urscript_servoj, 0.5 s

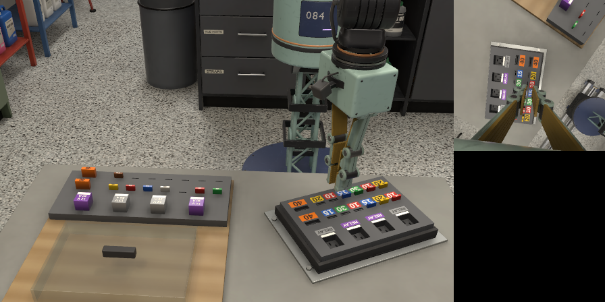R joints 2 59 83 -1 37 -116, 935 -29 89, 1 -1 -100, -91 -41 0, 16. Torso joints 285. Base. Camera 1729 -199 659, -84 -5 -55, -6 100 0
servoj([0.0306, 1.0381, 1.4524, -0.0104, 0.6453, -2.0208])
rq_move(232)
set_torso([0.285])
set_base([0.000, 0.000, 0.0000])

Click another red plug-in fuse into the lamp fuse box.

servoj([0.1668, 1.0263, 1.4273, 0.0062, 0.6862, -2.0603])
set_base([0.000, 0.000, -0.0003])
